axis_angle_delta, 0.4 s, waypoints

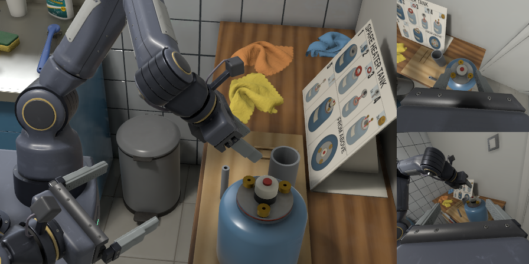R 299 -138 1173, 63 77 -14, 74 -64 -21, 110. L 480 64 1117, 63 22 -74, 34 -94 0, 58. Base. Camera 448 -664 1773, -6 75 -66, 100 10 2

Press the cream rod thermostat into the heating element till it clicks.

done
